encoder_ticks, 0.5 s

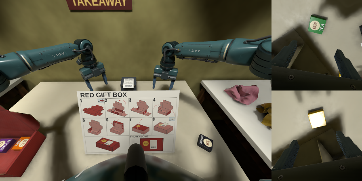R joints 104 23 -115 70 -65 80 -121, 544 -148 171, -11 4 -99, -32 -95 0, 79. L joints 94 35 -96 72 -78 88 -97, 549 208 182, -8 -10 -99, 73 -69 1, 80. Torso joints 404. Base. Head 0 42. Camera 113 0 538, 74 0 -67, 0 -100 0
3232,2314,734,2844,1313,2958,666,79,3121,2451,959,2870,1161,3053,942,80,404,0,0,2048,2049,2525

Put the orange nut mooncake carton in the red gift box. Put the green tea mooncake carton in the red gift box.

3171,2314,716,2849,1286,2896,669,79,3047,2444,941,2856,1127,2977,935,80,404,0,0,2048,2049,2525
